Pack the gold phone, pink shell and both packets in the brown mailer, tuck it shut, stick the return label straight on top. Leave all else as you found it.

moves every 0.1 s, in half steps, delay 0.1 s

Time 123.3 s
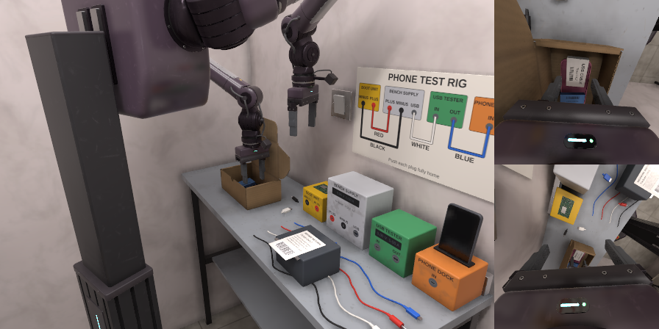C520 R537566499499600500441500420106e554461435 L499614527501600500412501453057e441500547

R457548552501548498460 L460450545483494493500
R458542546501544498460 L458450564481492489500
R470532530500532500465 L458448568481492489500
R484520515500522500500 L460446568483492490500
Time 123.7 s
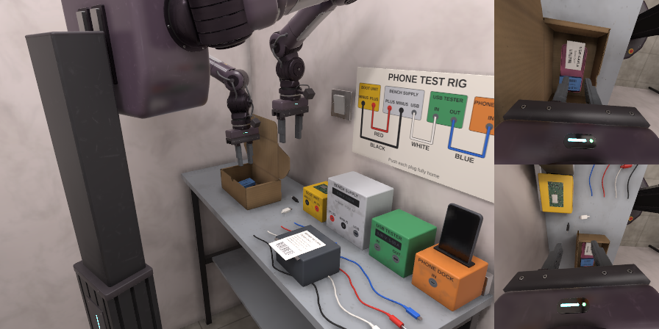C520 R529576510500600500417500444048e550470448 L492602537507599489414500449028e425492555

R495510504501512498500 L468446568483492490500
L474448570483492490500
L487448575484492491500
R501498496 L504450580487494491500
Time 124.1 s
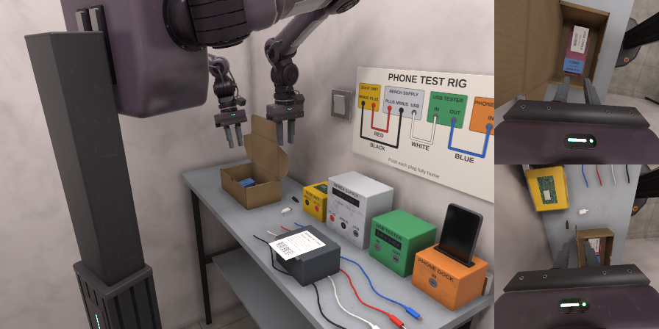C520 R526579512501600500411500454028e549473451 L484590553516596476417500444028e407487558

L516456579489494492500
L523462577490494493500
L527478565492496494500
L525496548495498496500
